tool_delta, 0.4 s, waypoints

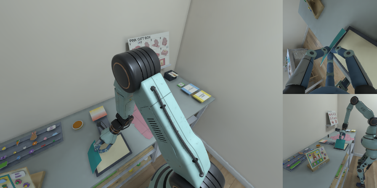R -248 639 222, -63 65 -42, 54 76 35, 1, tips 0 -8 147, 7 6 146, -7 6 146. Base. Camera 769, 0 68 73, 100 0 0

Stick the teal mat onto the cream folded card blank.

R503558488500500500499t500505498i498497498m502497498 B500500500
